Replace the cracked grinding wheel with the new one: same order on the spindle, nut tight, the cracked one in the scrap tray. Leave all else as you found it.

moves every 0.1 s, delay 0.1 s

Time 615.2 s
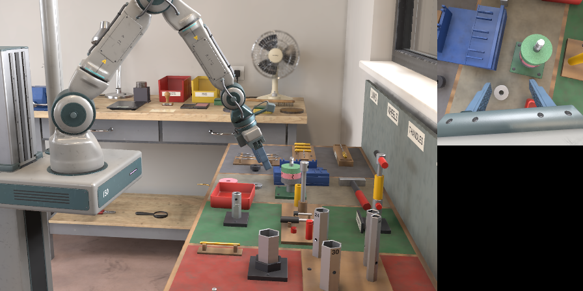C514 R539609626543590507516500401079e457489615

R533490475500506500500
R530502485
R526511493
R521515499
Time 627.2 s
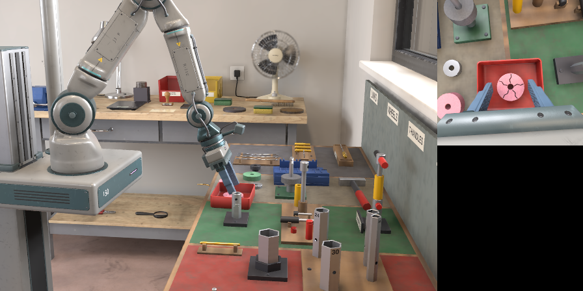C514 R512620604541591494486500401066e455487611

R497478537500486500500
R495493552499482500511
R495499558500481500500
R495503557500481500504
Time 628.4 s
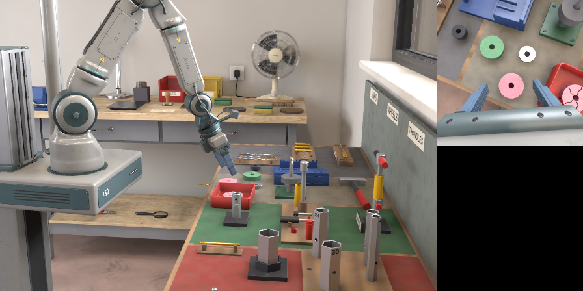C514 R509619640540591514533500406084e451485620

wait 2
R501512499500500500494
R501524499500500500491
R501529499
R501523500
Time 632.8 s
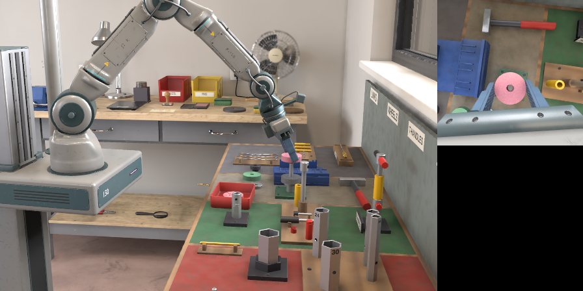C514 R555605619541591505511500401057e464494611

R500527500
R500522500
R499516500
R499508500
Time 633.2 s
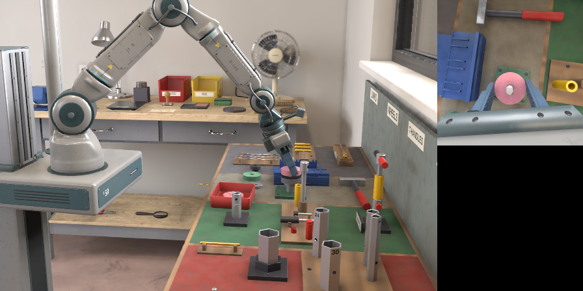C514 R555615619541591505511500401056e469498612

hold
hold
R500500500500501500517
hold
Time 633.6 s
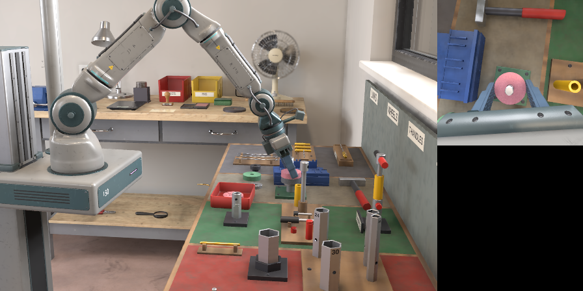C514 R555615619541591504510500401058e469499612

hold
hold
R498498499
R490491499
R480482501500499500500
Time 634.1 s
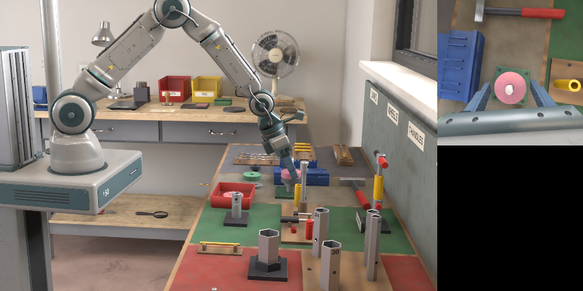C514 R555615619541591504510500400073e469499612

R470480511500497499500
R466485524500494499504
R469499539500491500500
R474510548500489500507
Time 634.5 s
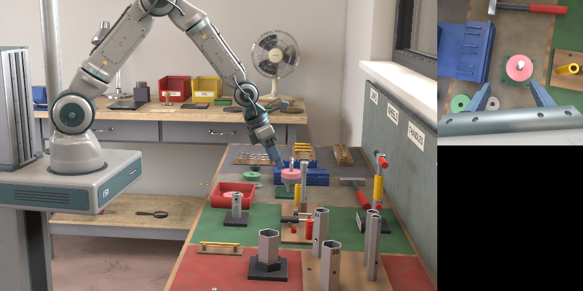C514 R543608625542590507515500401073e460491613

R477518553500488500500
R478518553500488500509
R479516549500489500500
R481515543500490500500
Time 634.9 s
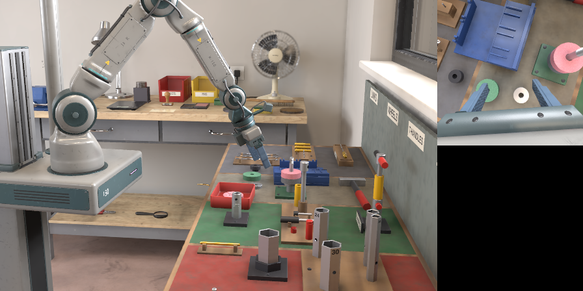C514 R533615648540590514533500405082e459492623

R487511531500493499500
R492506519500496499500
R497502508
R499501502
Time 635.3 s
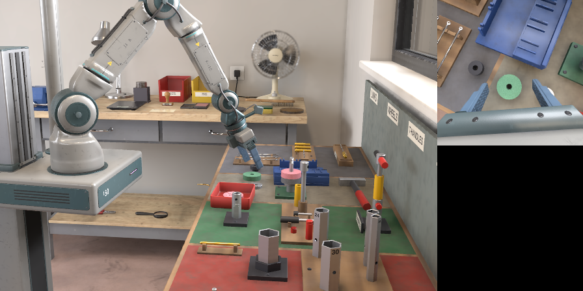C514 R529619657540590516539499408082e459493628

hold
R500500500
hold
R500506500501500500496
R500518500
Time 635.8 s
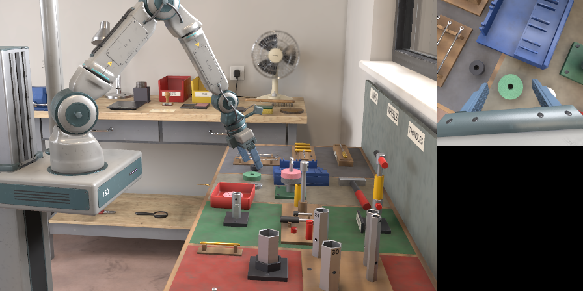C514 R529619657540590516539499408082e459494629

R500526500500499501496
R500525501
R500517500500500500500
R499509499
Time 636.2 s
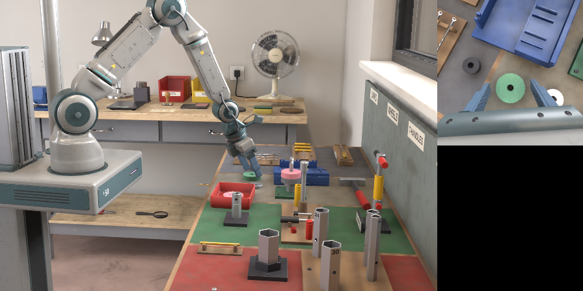C514 R529628658539590517540500408075e465499630

hold
hold
hold
R500499500500500500460
R500499500500500500460
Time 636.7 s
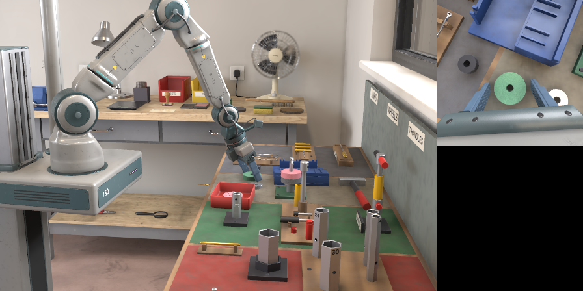C514 R529629657540590517539500408075e466500630

R500500500500500500460
R500500500500500500490
R500492500500500500490
R501479499500500500490
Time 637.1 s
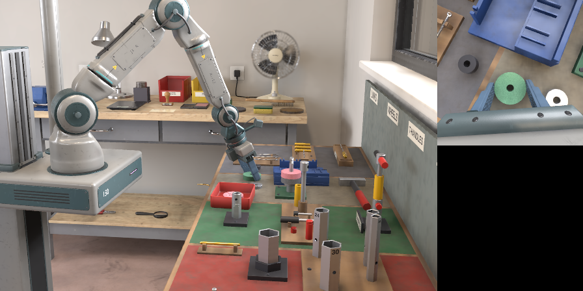C514 R529629657539590517539500408058e466500630

R503463495500502500500
R506451490500505500500
R510446485500507500500
R514446480500509500500
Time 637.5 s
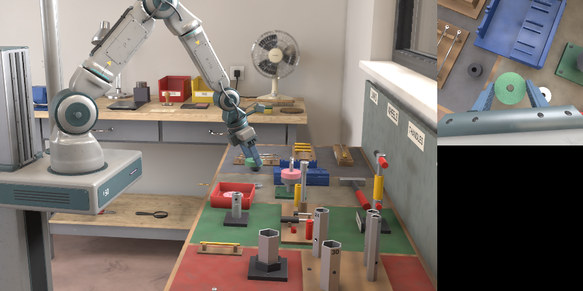C514 R531614655540590515536500407058e458493627

R520455471500509500500
R527468462500509500500
R532483454500509500500
R534493451500509500500
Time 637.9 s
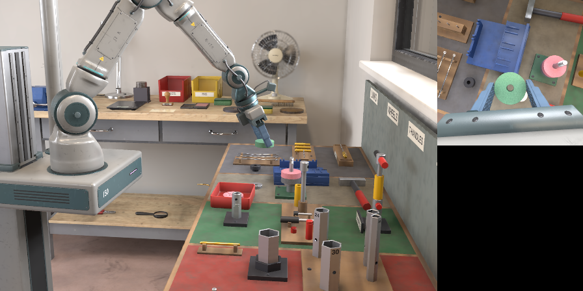C514 R541597640542590510522500402058e452486620

R533498452500508499500
R531499456500507499500
R525499464500506500500
R517499476500504500500
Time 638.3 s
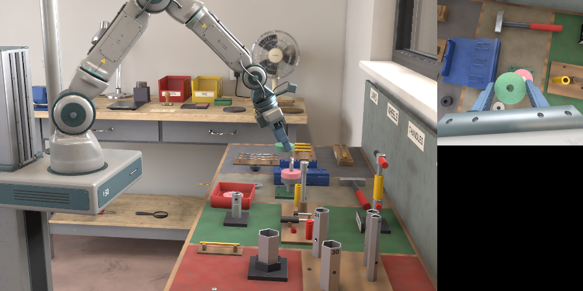C514 R553597622542590506512500401058e458489613

R509500487
R503500495
hold
hold
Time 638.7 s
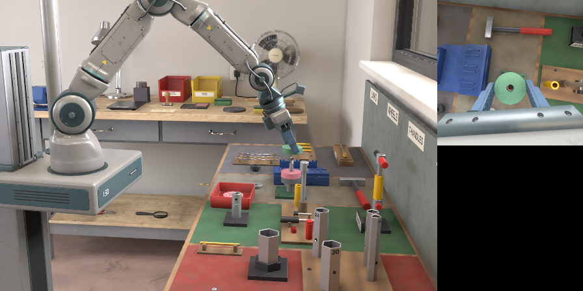C514 R555597619543590505511500401058e460490612

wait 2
R499504500
R499509500500501500500
R500512500
R500511500
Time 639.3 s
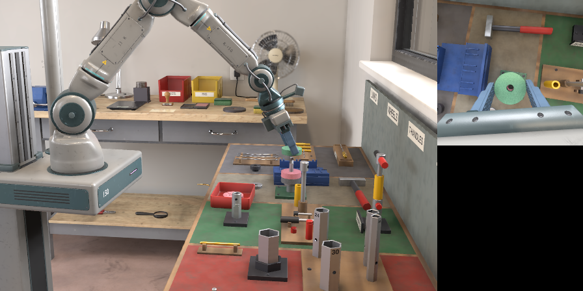C514 R555599619543590505510500400058e461491612

R500512500
R500514500
R500519500
R499521500
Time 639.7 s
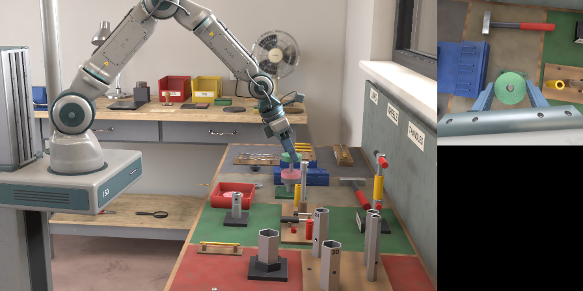C514 R555603619543590504510500400058e463493612

R499518500
R500513500
R500507500
hold
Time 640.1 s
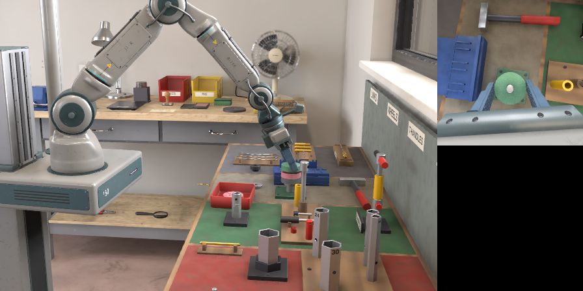C514 R555611619543590504510500400058e467496612

hold
R499500500500500500515
hold
R500500500
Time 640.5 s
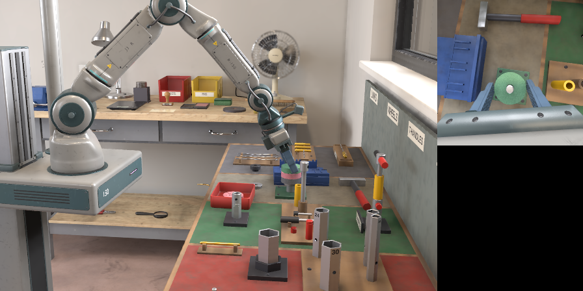C514 R555611619543590504510500400073e467497612

hold
R499498500
R491491499
R481484500
R471482504500498500500
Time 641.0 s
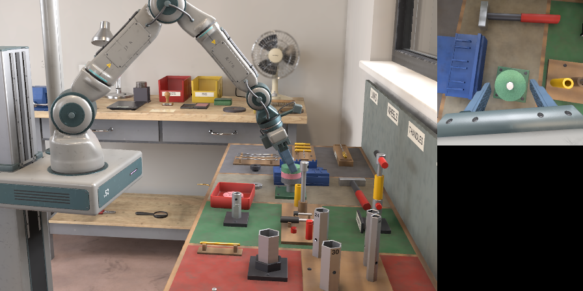C514 R553609619543590504510500400073e466495612

R465489512500497500496
R464504522499495500500
R466519530499493501497
R471527532500492501500
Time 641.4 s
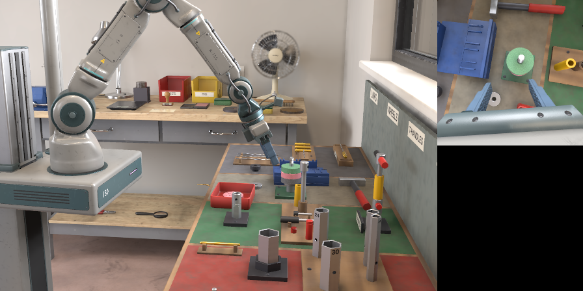C514 R539607625543590506515500401066e457488613

R476527527500493501500
R483523519500495500500
R490518512500497500500
R496510504
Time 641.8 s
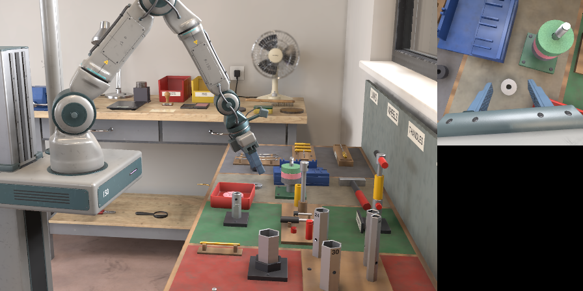C514 R531618635542590510524499403066e460491619

hold
hold
hold
R501502500500499500494
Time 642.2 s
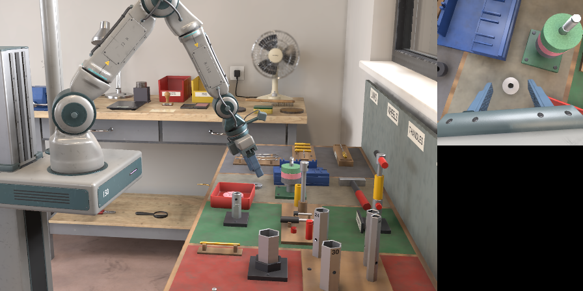C514 R530619635542590510524500403066e460492618

R500512500
R500522500500500500493
R500526500
R500522501
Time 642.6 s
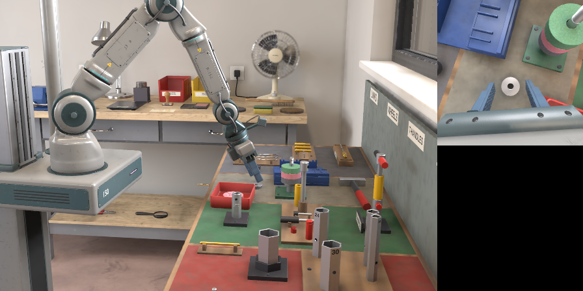C514 R530626635542590510524500403057e465496619

R500513500
hold
hold
hold
hold
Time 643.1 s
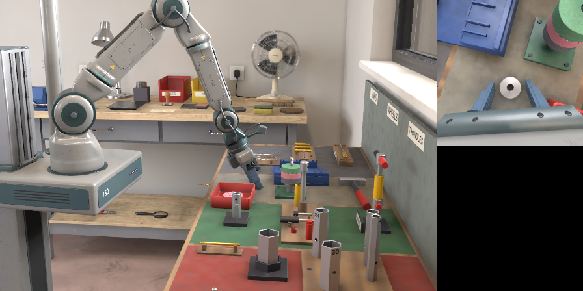C514 R530630635542590510524500403057e467498619

R500500500500500500460
R500500500500500500460
R500500500500500500460
R500500500500500500490
R500498500500500500490
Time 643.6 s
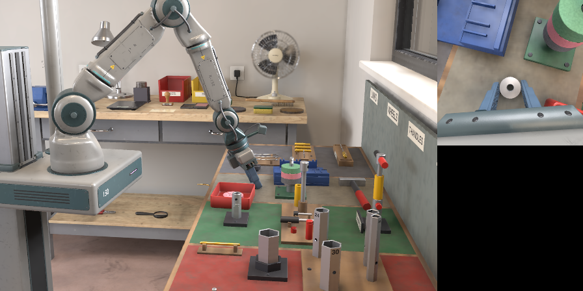C514 R530630635542590510524500403040e467498619

R500487500500500500490
R502474499
R505460496500502500500
R509452493500503500500
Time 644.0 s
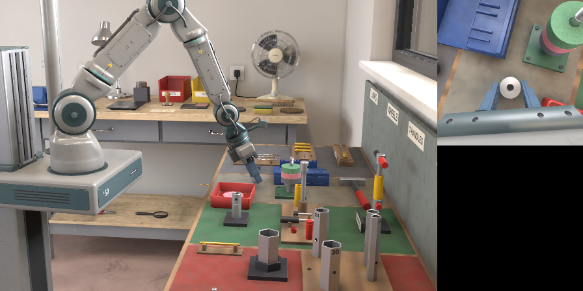C514 R531623635542590510524500403040e464495619

R514448490500505500500
R519450487500505500500
R528459482501505500500
R536470477500505500500
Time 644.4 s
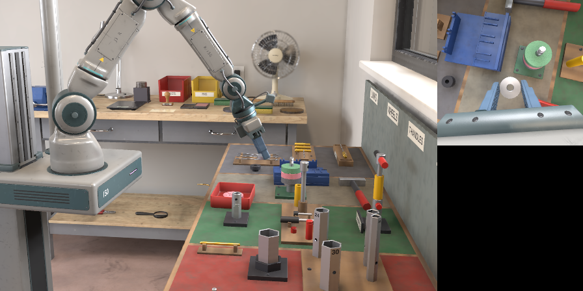C514 R537603631542590508518500402040e453486617

R539484473500505500500
R537494476500505500500e519512496
R529499481e517512497
R519500488500502500500
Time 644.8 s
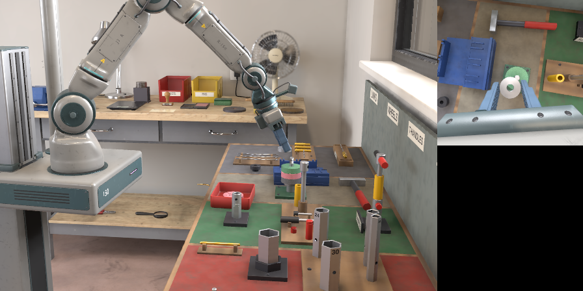C514 R553597620542591505511500401040e459490614

R509499494
hold
hold
hold
R500505500
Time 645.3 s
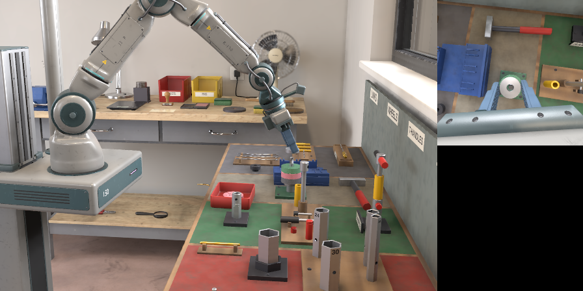C514 R555597619542591505510500401040e460491613

R500511500
R499513499
R499512500
R500512500500500499500
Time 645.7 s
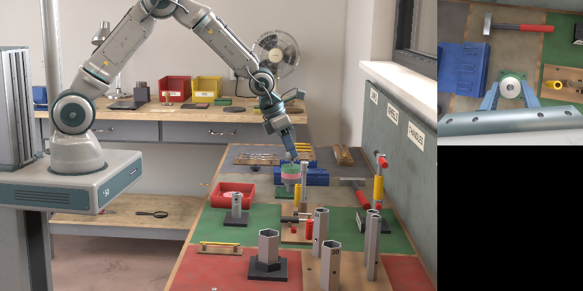C514 R555601619542591504510500401040e462492613

R500515500
R500515500
R500513500
hold
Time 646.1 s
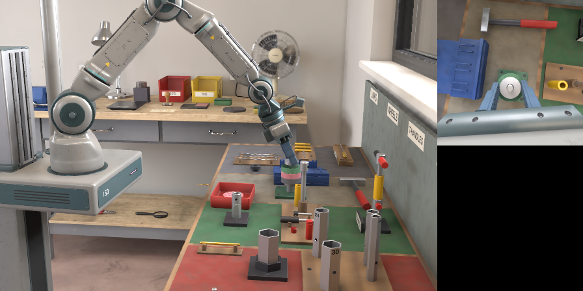C514 R555607619543590504510500401040e464494613

hold
R500501500
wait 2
R500501500500500501515
hold
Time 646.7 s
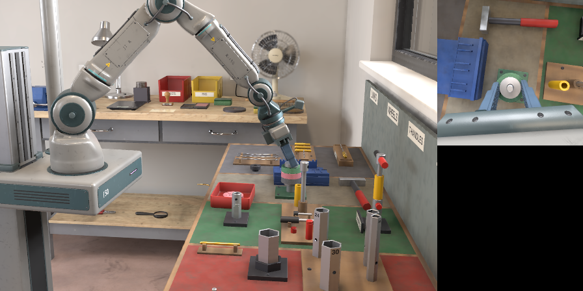C514 R555607619543590504510500401040e465495613

hold
hold
R495495500
R486486499
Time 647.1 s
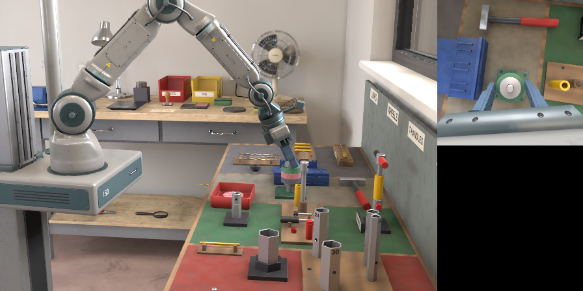C514 R555607619542591504510500401055e465495613

R476480506500498501500
R470481518499496504500
R473493535497493507503
R480507547496491510500
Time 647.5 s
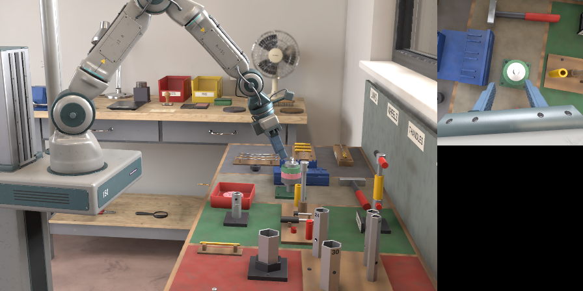C514 R544601625538592505515499401058e456489617

R485517554496489511500
R488520555497489511500
R488519556497489511500
R488519556496489511500
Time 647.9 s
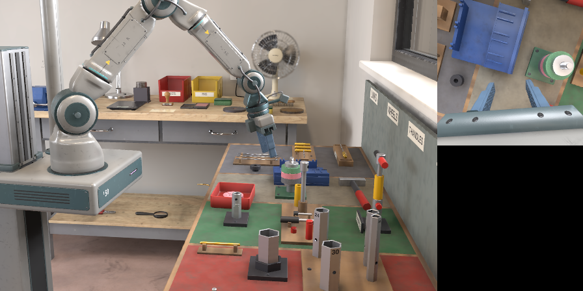C514 R539608647523597505530498405058e460494628

R487519556496489511500
R487519555497489511500
R488517551497490510503
R490515544497491509500
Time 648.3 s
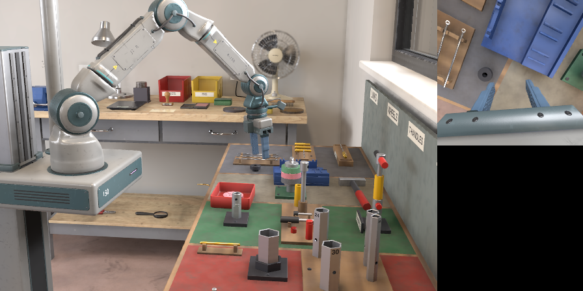C514 R535615667509600503543499410058e464502637

R493511534498493507500
R495507521499496504500
R498503510500498502500
hold
